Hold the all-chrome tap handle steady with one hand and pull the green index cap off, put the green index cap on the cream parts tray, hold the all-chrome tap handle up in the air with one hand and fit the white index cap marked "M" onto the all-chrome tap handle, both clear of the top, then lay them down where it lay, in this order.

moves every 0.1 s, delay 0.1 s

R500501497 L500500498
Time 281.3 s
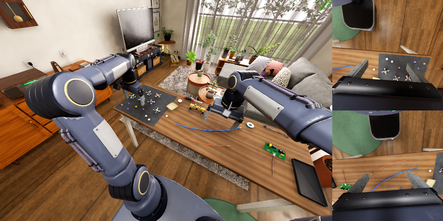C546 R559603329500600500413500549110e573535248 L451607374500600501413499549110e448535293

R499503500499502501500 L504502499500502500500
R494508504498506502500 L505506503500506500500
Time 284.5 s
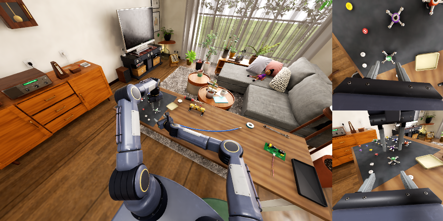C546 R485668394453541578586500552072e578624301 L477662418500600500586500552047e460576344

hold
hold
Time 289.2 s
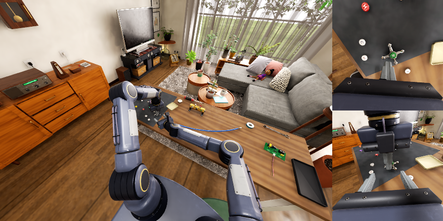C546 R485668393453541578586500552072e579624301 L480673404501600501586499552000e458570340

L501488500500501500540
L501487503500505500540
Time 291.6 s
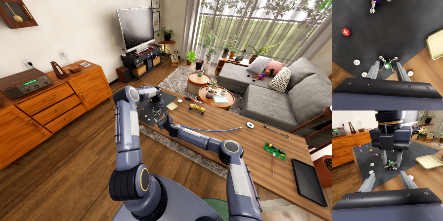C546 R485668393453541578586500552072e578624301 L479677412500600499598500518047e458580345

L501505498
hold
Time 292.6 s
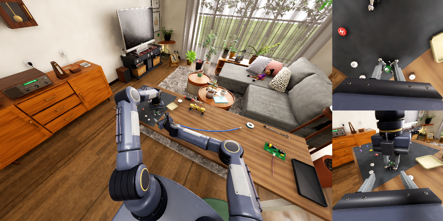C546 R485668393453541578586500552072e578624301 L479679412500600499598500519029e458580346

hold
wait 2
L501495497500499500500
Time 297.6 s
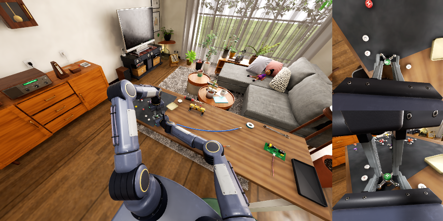C546 R477678405453541578585500552051e560628303 L480669401500600499585500552025e457567339

hold
hold
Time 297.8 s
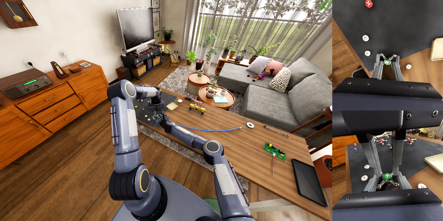C546 R477677405453541578585500552051e560627303 L480669401500600499585500552025e457567339

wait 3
L501504498
L501507498
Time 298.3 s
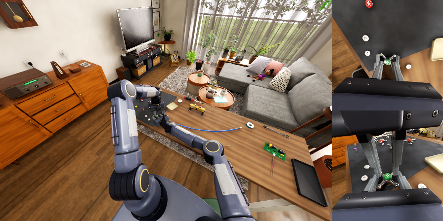C546 R477677405453541578585500552051e560627303 L480670401500600499586500552025e457567339

L501508498
L501507498
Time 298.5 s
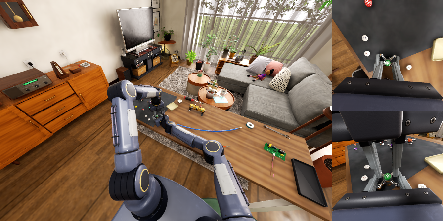C546 R477677405453541578585500552051e560627303 L480671401500600499586500552025e458568339

hold
hold
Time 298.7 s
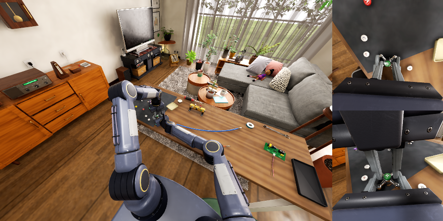C546 R477677405453541578585500552051e560627303 L480673401500600499586500552025e458568340

L501500499501500500494
hold
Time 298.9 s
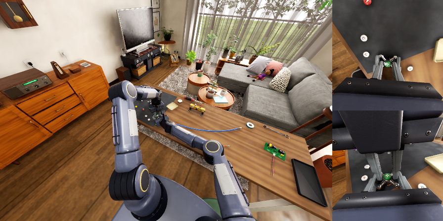C546 R477677405453541578585500552051e560627303 L480673401500600499586500552025e458568340

hold
hold
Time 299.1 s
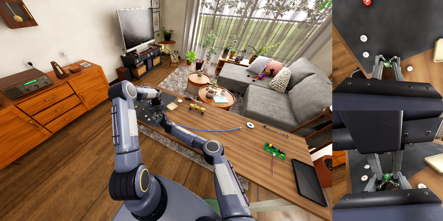C546 R477677405453541578585500552051e560627303 L480673401501600500586500552025e458568340

hold
hold
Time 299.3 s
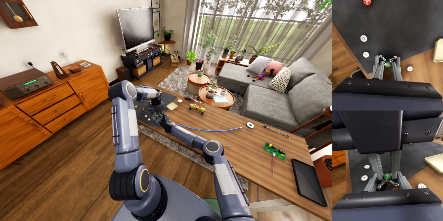C546 R477677405453541578585500552051e560627303 L480673401500600500586500552019e458568339

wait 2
L501501498
L501502498
L501503498500500500493
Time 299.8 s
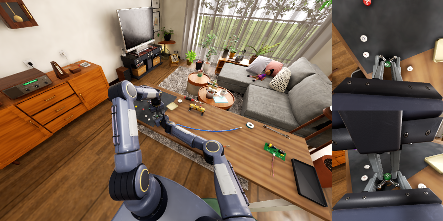C546 R478677405453541578585500552051e560627303 L480673401500600500586500552019e458568340

hold
hold
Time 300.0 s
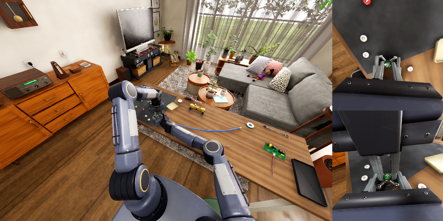C546 R477678405453541578585500552051e560627303 L480673401501600500586500552019e458569340

hold
hold
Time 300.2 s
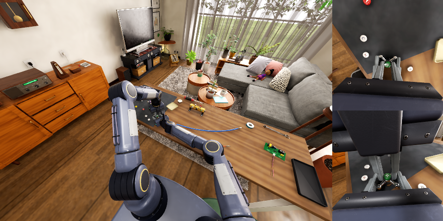C546 R478678405453541578585500552051e560627303 L480673401500600500585500552017e458569340

hold
hold
L501501498500500500495
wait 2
L501498498
L501494498
L501489499
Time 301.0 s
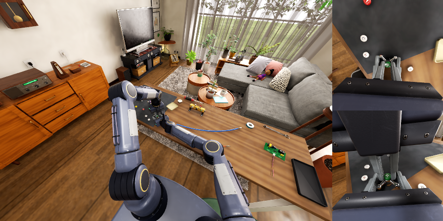C546 R477677405453541578585500552051e560627303 L480673401501600500585500552017e457568339

L502484498500501501500
L501477499501504501500
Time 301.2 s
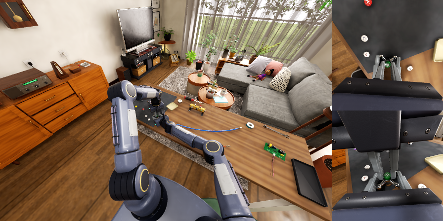C546 R477677405453541578585501552051e560627302 L480671401501600499585500552017e457567339

R502504492 L503473500502507501500
R502499492 L510477508504510501500
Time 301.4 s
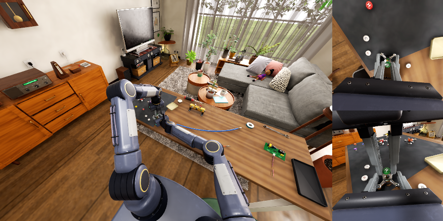C546 R477678405453541578585501552051e560627303 L480665402500600501587500549017e457564336

R502491491 L519487518506513502500
R499480487500500499500 L529498527506514502500
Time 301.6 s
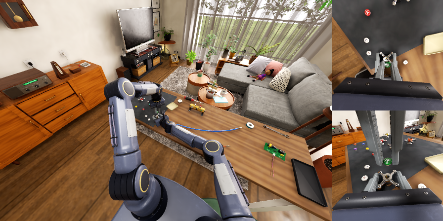C546 R478677405453541578585501552051e560626303 L482661403499600503590499543017e458563336

R496473482 L537503534505514501500
R493476478500500500500 L540506537505513501500
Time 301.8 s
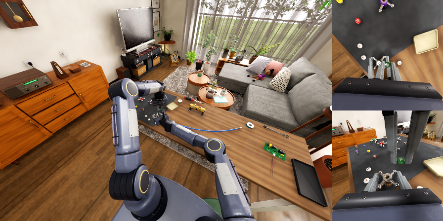C546 R477670404453541578586500552051e563620303 L489660411498600508595499531017e464569341

R492484477 L540508538506512502500
R492491481 L540509537506512502500
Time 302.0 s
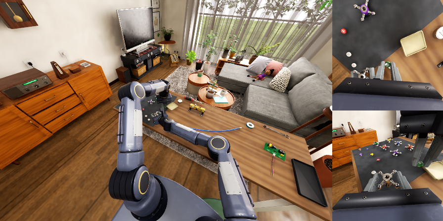C546 R475665400453541578586500552051e565618303 L498661420499599511598499522017e472577345

R495495487 L537512534506512501500
L525520523505510501500
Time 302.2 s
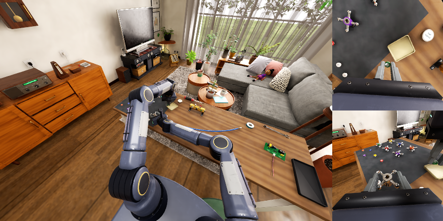C546 R473663397453541578586500552051e566617303 L506663428498599515599500512017e480587349

L514527511503507501500
L506523503502504500500
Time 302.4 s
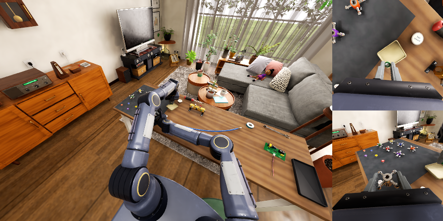C546 R472662396453541578586500552051e565617303 L511668433499598518600500505017e484594350

L502516499502502500500
L500506497
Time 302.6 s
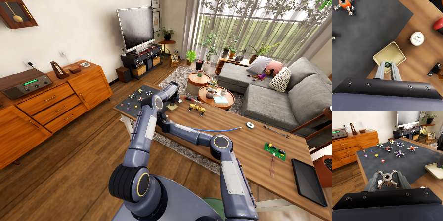C546 R472662396453541578586500552051e566617303 L512673434499598519600500503017e484596350

hold
hold
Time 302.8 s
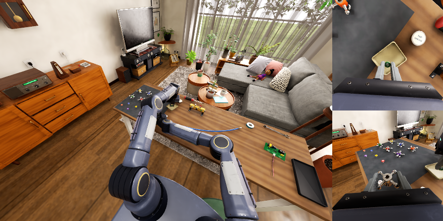C546 R472662396453541578586500552051e566617303 L512674434499598520600500503017e484595350

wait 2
L500500497
hold
L500500497
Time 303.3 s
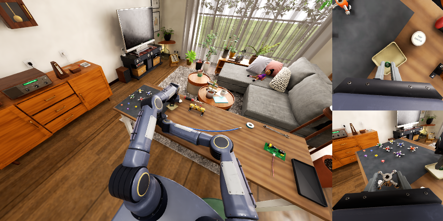C546 R472662396453541578586500552051e566617303 L512674434499598520600500503017e484596351

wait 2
L500504496
L500508496
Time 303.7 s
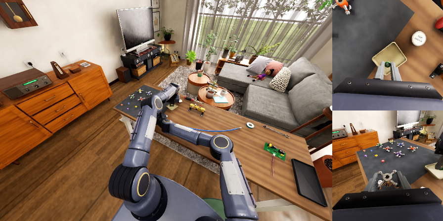C546 R472662396453541578586500552051e566617303 L512674434499598520600500503017e484596351

L500509496
L500508496
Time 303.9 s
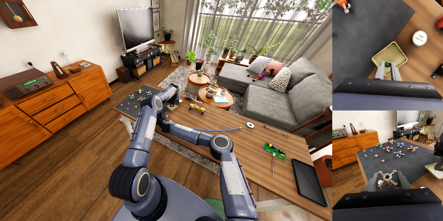C546 R472662396453541578586500552051e566617303 L512676434499598520600500503017e484597351

L500505496
L500502497500501500513
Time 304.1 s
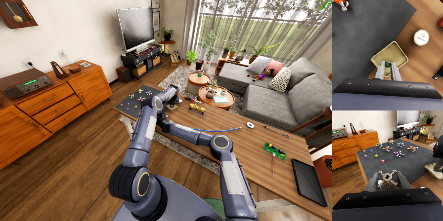C546 R472662396453541578586500552051e566617303 L512678434499598520600500503017e484597351

hold
L501500496500500500500
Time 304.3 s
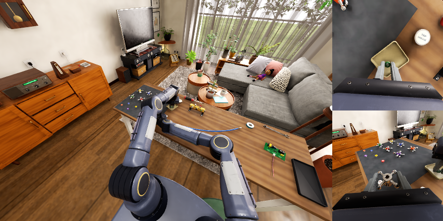C546 R472662396453541578586500552051e566617303 L511678434499598520600500502018e484598351

hold
L501498497
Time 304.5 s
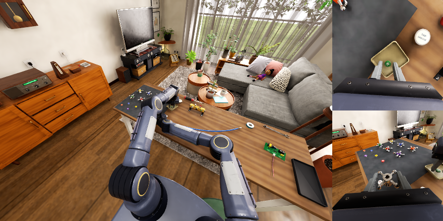C546 R472662396453541578586500552051e566617303 L512678434499598520600500502030e484597351

L500492497500499500500
L500486495499497500500
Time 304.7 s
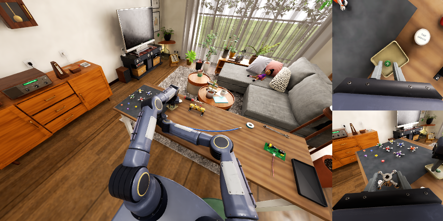C546 R472662396453541578586500552051e566617303 L512677434499598520600500502030e484597351

L497480490497493499500
L494479485496490499500
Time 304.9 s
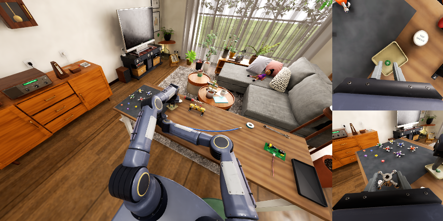C546 R472662396453541578586500552051e566617303 L511674433499598519600500506030e484594350

L490486477495487499500
L486495469494484498500
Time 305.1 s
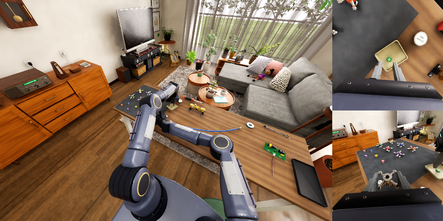C546 R472662396453541578586500552051e566617303 L510669430498599515599499514030e481589349

L484500465493483498500
L484501464493483498500
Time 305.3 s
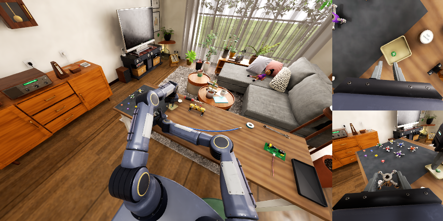C546 R472662396453541578586500552051e566617303 L506669423499599511596499527030e476583348

L485502466494484498500
L486502469494485499500
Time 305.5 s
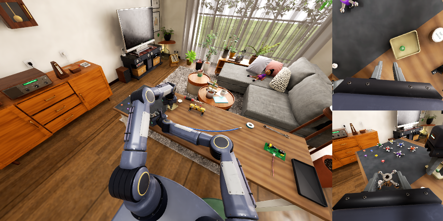C546 R472662396453541578586500552051e566617303 L503669416499600506592499539030e472578346

L491501477495490499500
L494501485497493499500
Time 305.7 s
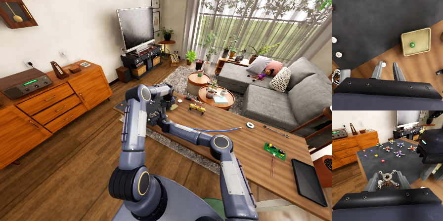C546 R473662396453541578586500552051e566617303 L500670410500600501588500548030e470575344

L497500492
L500500496
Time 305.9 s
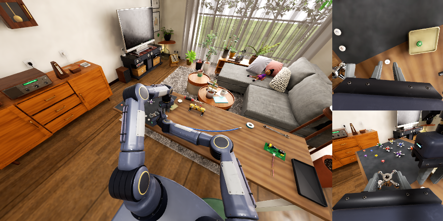C546 R473662396453541578586500552051e566617303 L499670408501600500586499552030e469574344

hold
hold
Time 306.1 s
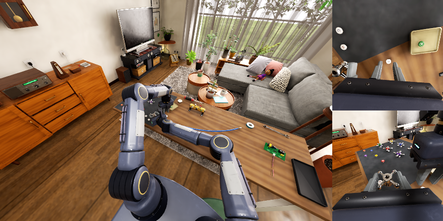C546 R473662396453541578586500552051e566617303 L499670408500600500586500552030e469574344

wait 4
L502500498
hold
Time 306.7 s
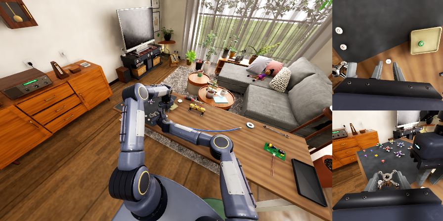C546 R473662396453541578586500552051e566617303 L499670408500600500586500552030e469574344

hold
hold
L502507499
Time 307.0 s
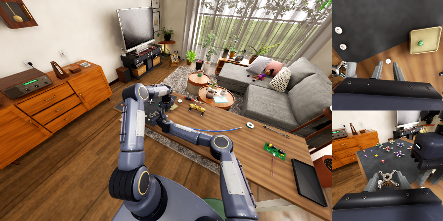C546 R473662396453541578586500552051e566617303 L499670408500600500586500551030e469574344

L503513499
L503517499
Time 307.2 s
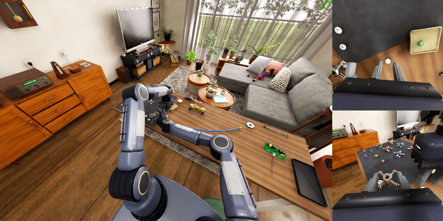C546 R473662396453541578586500552051e566617304 L499672408500600500586500551030e470576345

L503517498
L502515498
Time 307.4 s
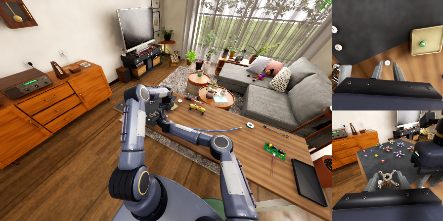C546 R473662396453541578586500552051e566617303 L500675408500600500586500552030e470578346

L501510498
L501506498
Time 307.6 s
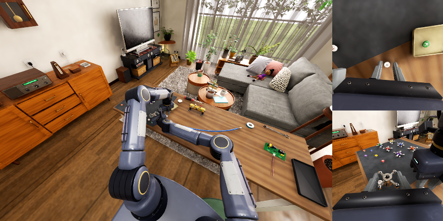C546 R473662396453541578586500552051e566617303 L500678408500600500586500552030e471579346

hold
hold
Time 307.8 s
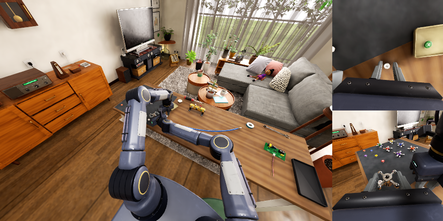C546 R473662396453541578586500552051e566617303 L500679408500600500586500552030e471579346

L501499498500500500483
hold
hold
